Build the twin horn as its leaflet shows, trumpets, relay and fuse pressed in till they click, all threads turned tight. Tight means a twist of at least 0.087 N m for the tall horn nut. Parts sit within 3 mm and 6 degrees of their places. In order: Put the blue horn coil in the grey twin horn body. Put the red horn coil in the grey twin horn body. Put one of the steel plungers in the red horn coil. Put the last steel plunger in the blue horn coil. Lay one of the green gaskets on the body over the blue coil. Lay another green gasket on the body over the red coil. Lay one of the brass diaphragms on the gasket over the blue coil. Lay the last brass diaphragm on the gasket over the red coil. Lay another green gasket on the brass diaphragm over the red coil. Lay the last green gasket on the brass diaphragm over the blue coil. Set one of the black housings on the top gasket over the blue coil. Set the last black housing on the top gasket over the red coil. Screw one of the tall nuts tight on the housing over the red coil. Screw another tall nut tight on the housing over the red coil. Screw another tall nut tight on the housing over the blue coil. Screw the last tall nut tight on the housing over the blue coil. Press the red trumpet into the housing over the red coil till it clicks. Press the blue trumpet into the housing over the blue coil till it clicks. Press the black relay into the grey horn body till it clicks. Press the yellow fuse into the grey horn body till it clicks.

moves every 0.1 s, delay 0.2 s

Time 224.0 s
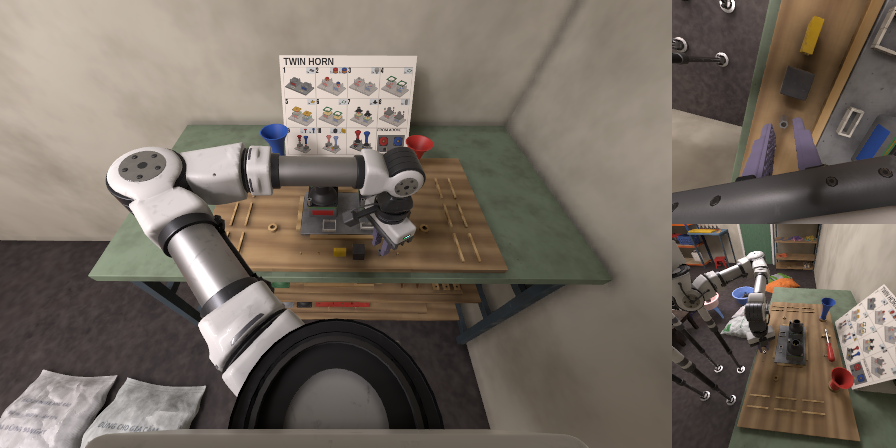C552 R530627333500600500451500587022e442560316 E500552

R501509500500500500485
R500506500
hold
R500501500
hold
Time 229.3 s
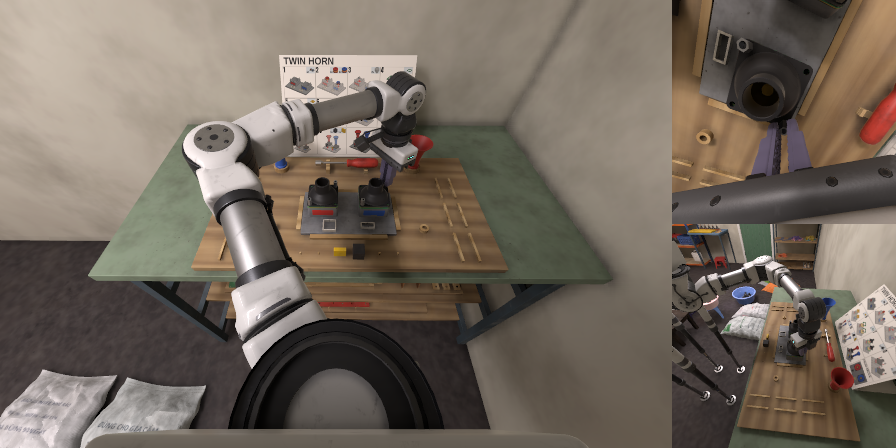C552 R537617379500600500463500593009e461559329 E500552

R500500501501558500500
R500500501500558500500
R500500501500558500500
R500500500500558500500
R500500500501558500500
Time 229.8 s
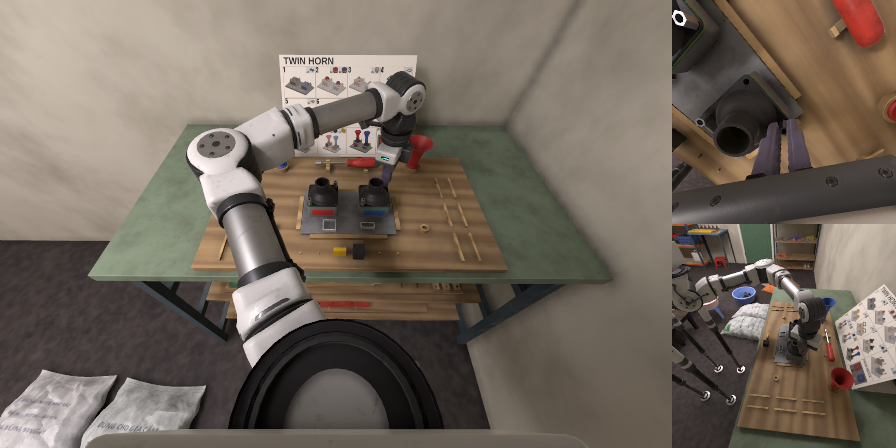C552 R537617379500600500555500583009e461562330 E500552

R500500500501557500500
R500500501500557500500
R499500501500558500500
R499500500500558500500
R499500500500554500507
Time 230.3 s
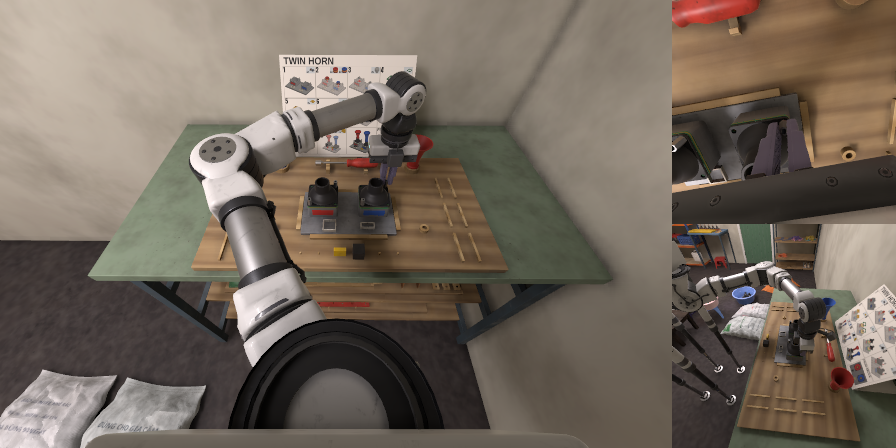C552 R537617379500600500600500492009e461564330 E500552

R499500500500534500500
hold
R499500501500502500500
hold
R500500500
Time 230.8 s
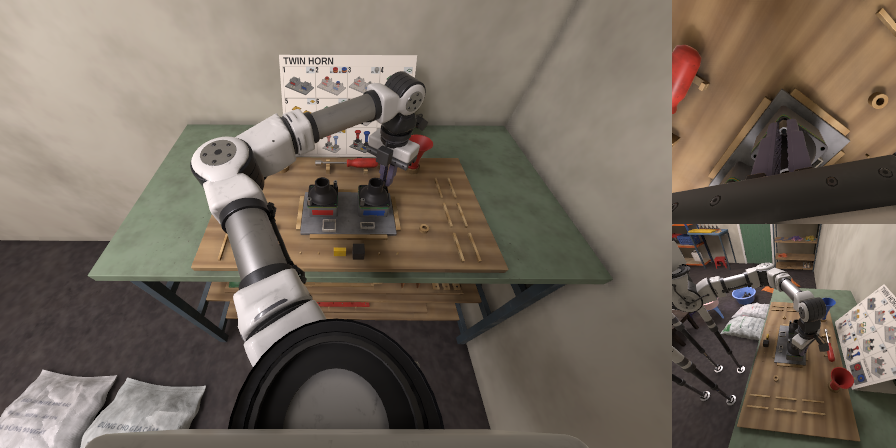C552 R537617379500600500576500435014e461565330 E500552

R501500499500496500500
R501498500500475500500
R500497500500453500500
R500498500500443500500e500498500
R500500500500442500500
